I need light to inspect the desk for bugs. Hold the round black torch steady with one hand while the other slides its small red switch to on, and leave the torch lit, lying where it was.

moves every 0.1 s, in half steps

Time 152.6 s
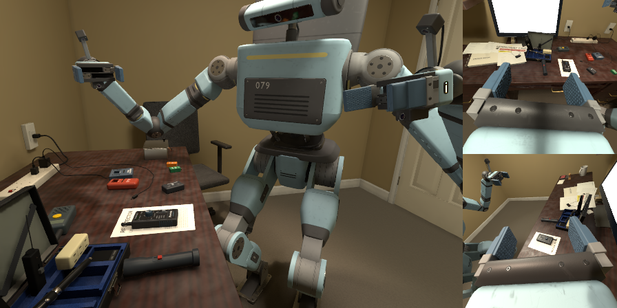C516 R410495428562514423422506438094e409550538 L556505353403517482484511598094e668561398

R500500500500500500460 L500500500500500500468
R507508492503500501460 L491508500501500497500
R520520477509502505460 L476520500503498492500
R535534457517504508460 L457536502505498487500
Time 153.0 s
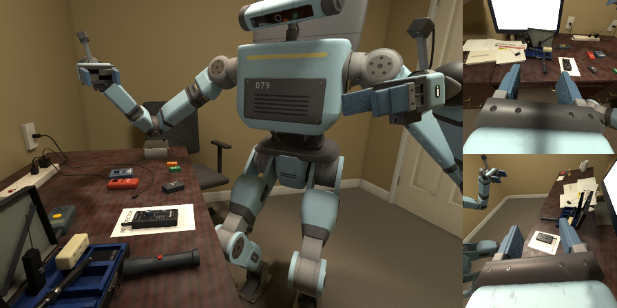C516 R412498426561518423421506439064e408550538 L553507353404520481483510598065e667561397

R548548443522504510460 L440548503507496481500
R558556434525506511460 L431556503509496476500
R559558431525506511460e488490455 L431558503509496476500
R558558434525506511469e492496444 L431558503509496476500
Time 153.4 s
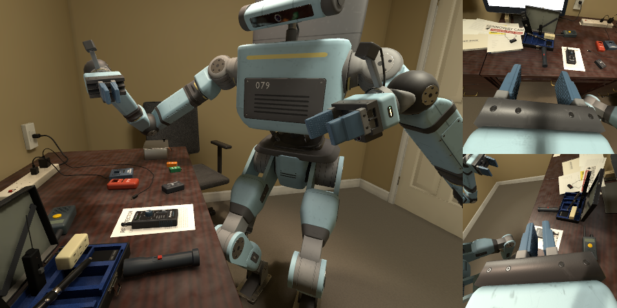C516 R426511410556538426418511444002e405546531 L537520354410539480482507598062e656562390

R558558434525506511500e496496438 L431558503509496476500
R558558434526506512500e499498430 L431558503507496477500
R558558434526506512500 L433558502507496477500
R558560434525506511500 L433558502509496476500
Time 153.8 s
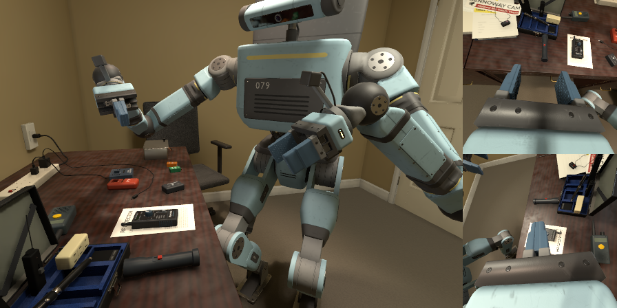C516 R438524396549556433415514450000e404546516 L521533354419555481480505598062e641564385

R558560434527506510500 L434558504509496476500
R556560435527506512500 L435560503509496476500
R556560435526504512500 L437560502509496476500
R554560436525504511500 L437560502507496477500e428504496
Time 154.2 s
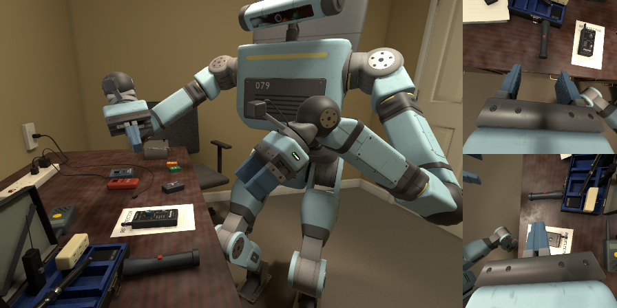C516 R451537381541572445412517456000e408546497 L507547355431570483477502597062e625564381

R553562438525506511500 L436562501507496477500
R551564439526506512500 L439564502507496477500
R549566438526506512500 L443566500509494476500
R543560445522506510500e544502429 L451560498508496479500
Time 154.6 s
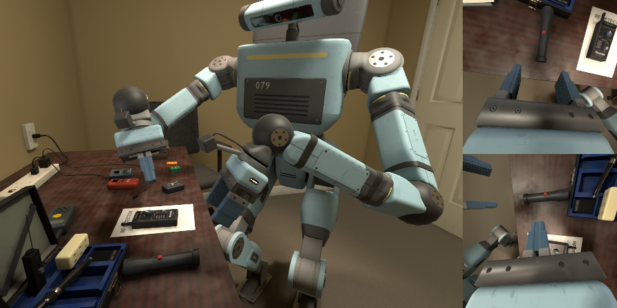C516 R462552367532585458408517464000e416546478 L493561355446583485474500597062e610564381

R535552455518504510500e541504441 L460552499506498484500
R525540469511502506500e530502460 L472540497504498489500
R516528477505502502500 L484530499502498495500
R509518487 L491518500
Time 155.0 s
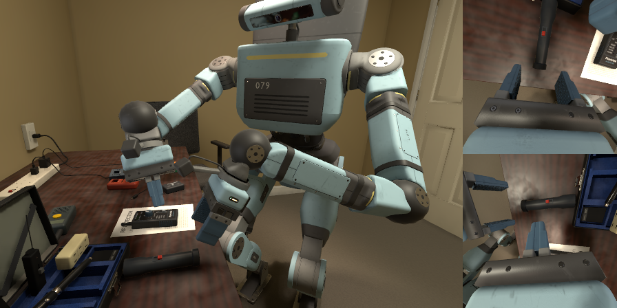C516 R467560361528589465407516466000e424547469 L488569355452587487473500596062e602564381

R504510494 L494510501
R501504497 L497504499
hold
hold
R502502499 L497502499
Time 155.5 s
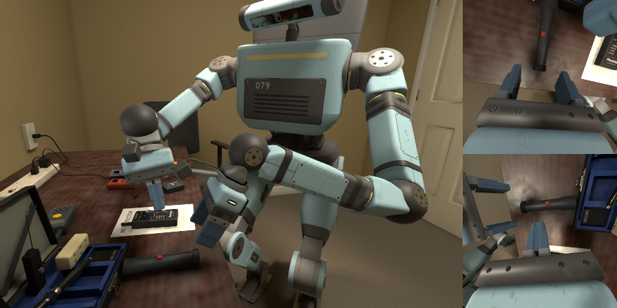C516 R467561360528589465407516466000e424547468 L487570354452586486473500596062e602564382

R503512497 L490512498
R507522492501500502500 L484524499
R510532489 L483536497
R511538486 L486546498499502498500
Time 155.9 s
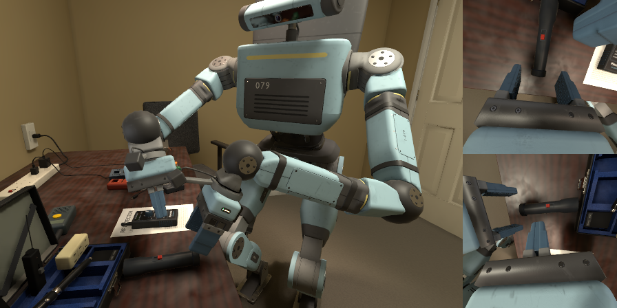C516 R468565358528589465407516466000e426548467 L485575354452586486473500596062e600565383

R511538486 L491546500
R510532489 L496540500e499514516
R507522492 L500528500
R505514496 L500518500
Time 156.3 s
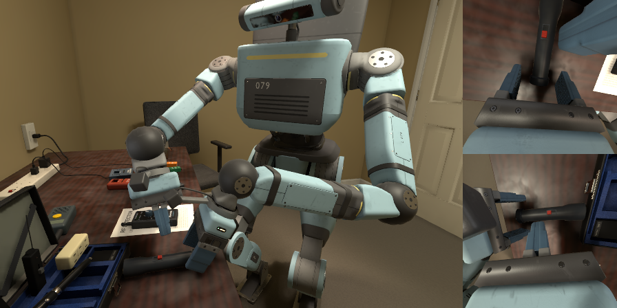C516 R470572356528589465407515466000e429550466 L483584354452587487474500597062e599567385

R503508497 L500512500
L500506500
R500502500
L500500500
hold
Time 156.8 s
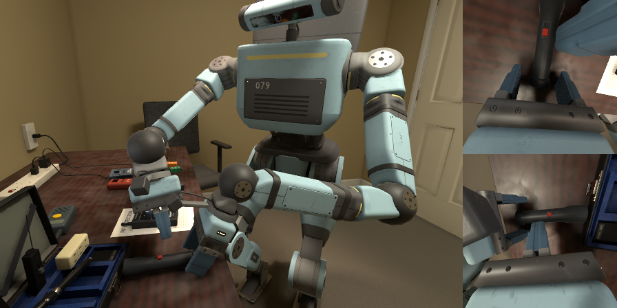C516 R471574355528589465407515466000e429550466 L483585354452587487474501597062e600567386

hold
R503510497 L500500500500500500460
R505522491 L500500500500500500460
R508528490 L500500500500500500460
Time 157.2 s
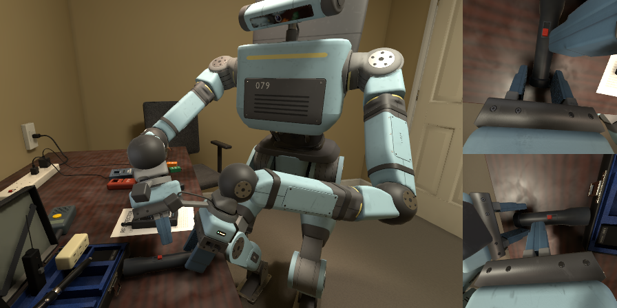C516 R471577354528590465407516467000e430551465 L483585354452587487474501597034e600567386

R508524490 L500500500500500500460
R505520491 L500500500500500500490
R502514495 L500500500500500500490
R497508495 L500500500500500500490
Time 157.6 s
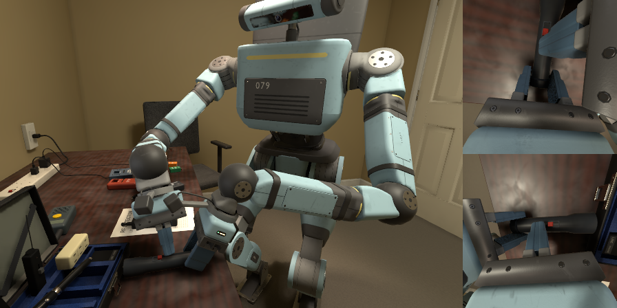C516 R473581353528589465407515466000e432552464 L483585354452587487474501597032e600567386

R494502496
R489500494
R485502496
R484502494
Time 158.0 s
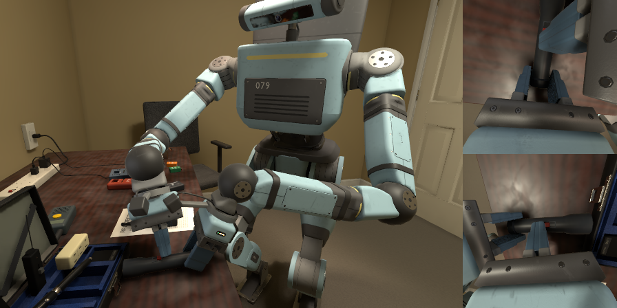C516 R471581352528589465407516466000e432551464 L483585354452587486473501596032e599567386

R480502496500502500500
R485502496
R490500498
R494496501
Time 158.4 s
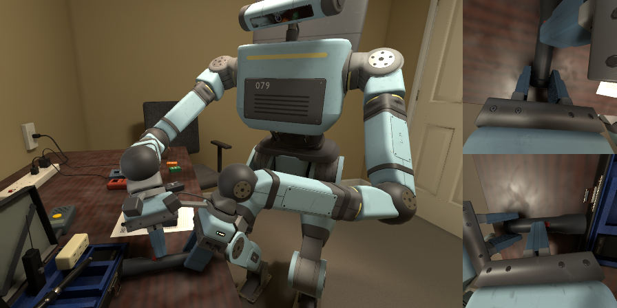C516 R469581351528589465407516467000e432551464 L483585354452587486474501596032e599567386

R494486505
R488468512
R477450517 L504502500502498499500
R475448518e479488512
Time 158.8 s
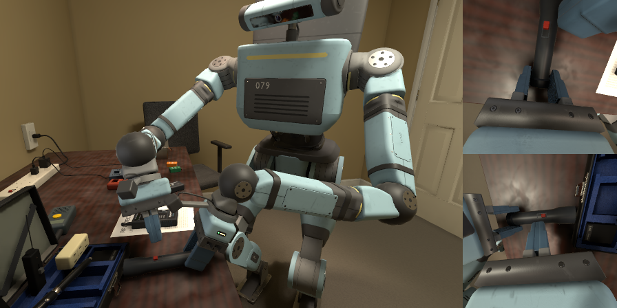C516 R465573354528589465407516467000e428549466 L483585354452587487473500596032e600567386

R475456514 L500500500500500500500
R484472508
R491486504
hold
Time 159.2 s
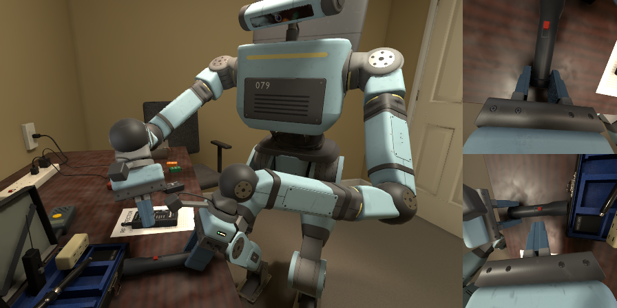C516 R462568356528589465407516467000e426547467 L483585354452587487474500596032e600567386

hold
R500500500
hold
R500498500500500500540 L500500500500500500540
R499494503500500500540 L500500500500500500540
R498490505500500500540 L500500500500500500537
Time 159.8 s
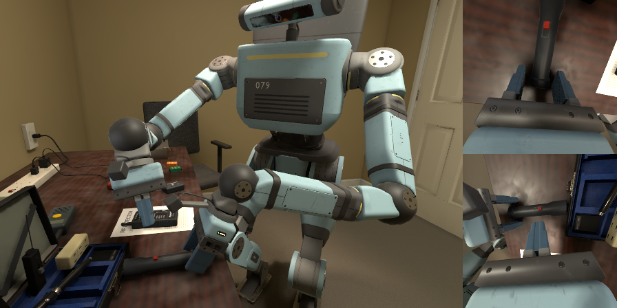C516 R462567356528589465407516467000e425547467 L483585354452587487474500596049e600567386

R494482507500500500540
R492472510500500500531 L500498500
R490468511 L504486500
R491468513 L510472502
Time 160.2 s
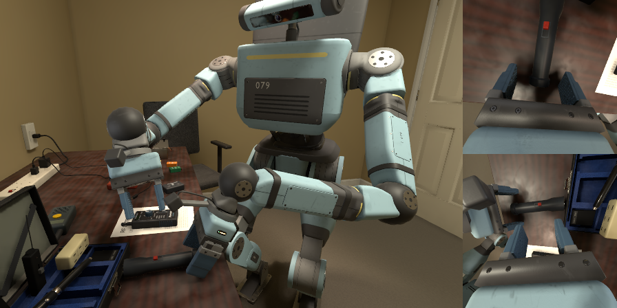C516 R461563358528589465407516467050e423545468 L483585354452587487474500596075e600567386

R491466513 L518452505
R489466514 L526436508
R489466514 L535428510
R490468511 L543428511
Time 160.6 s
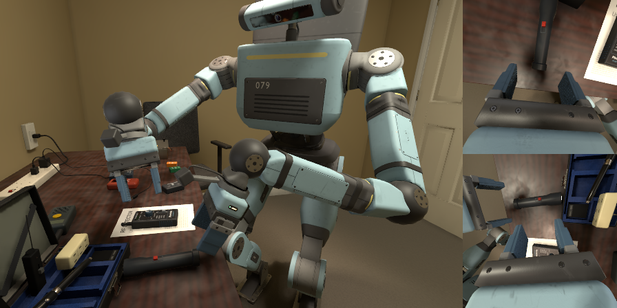C516 R458554361528589465407516467050e420543470 L489571356452587487474500596075e604565382

R490470511 L545436512e525494488
R492474510 L543446513e525496493
R494480507 L534462511
R495486504 L525476506
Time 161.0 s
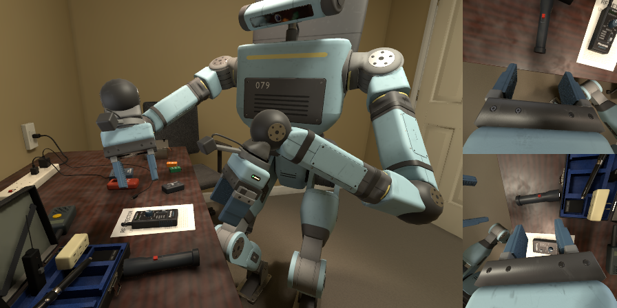C516 R456548364528589465407516467050e417541471 L498559358452587486474500596075e609563380

L512490503
hold
L499500498
hold
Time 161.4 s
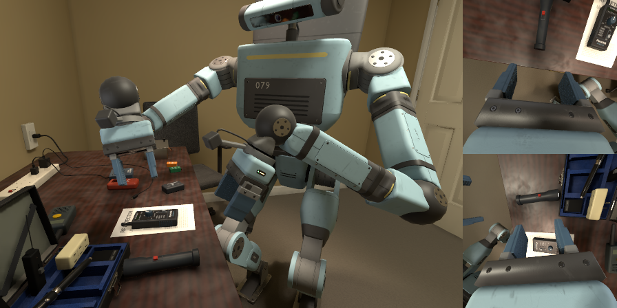C516 R456548364528589465407516467050e417540471 L500558359452587487474500596075e610563380

hold
hold
hold
hold
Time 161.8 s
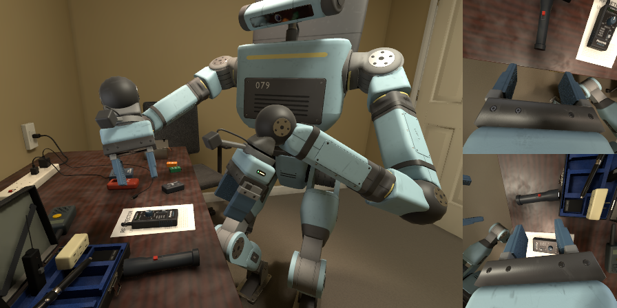C516 R456548364528589465407516467050e417540471 L500558359452587487474500596075e610563380

hold
hold
hold
hold
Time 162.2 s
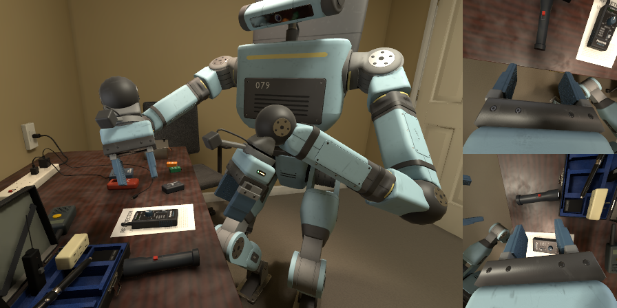C516 R456548364528589465407516467050e417540471 L500558359452587487474500596075e610563380

done
